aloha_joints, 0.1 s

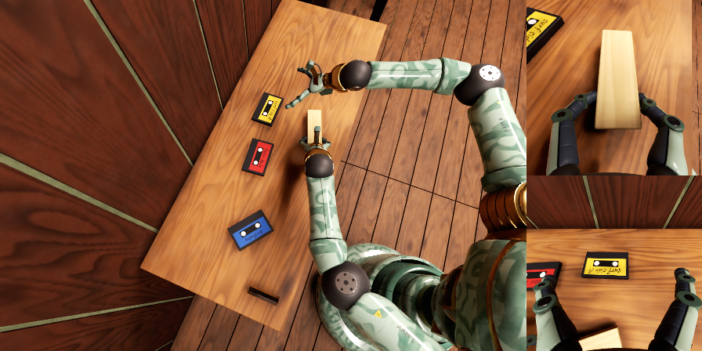R joints 108 71 -104 88 73 -29 113, 571 -362 100, 83 7 -55, 9 -100 0, 83, tips 0 -62 88, 0 62 89. L joints 88 -16 -91 51 -95 34 -99, 472 -283 18, 23 -74 -64, -96 -29 0, 36, tips 0 27 96, 0 -20 97. Torso joints 205. Camera 448 114 730, 15 -32 -93, -93 -38 -2
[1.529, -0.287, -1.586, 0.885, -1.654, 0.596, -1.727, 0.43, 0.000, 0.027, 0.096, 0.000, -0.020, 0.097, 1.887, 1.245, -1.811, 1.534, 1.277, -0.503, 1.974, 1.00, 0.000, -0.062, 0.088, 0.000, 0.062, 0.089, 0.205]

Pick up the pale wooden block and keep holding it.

[1.529, -0.287, -1.586, 0.886, -1.653, 0.596, -1.727, 0.23, 0.000, -0.005, 0.083, 0.000, 0.020, 0.070, 1.887, 1.245, -1.811, 1.535, 1.276, -0.503, 1.975, 1.00, 0.000, -0.062, 0.089, 0.000, 0.062, 0.089, 0.205]
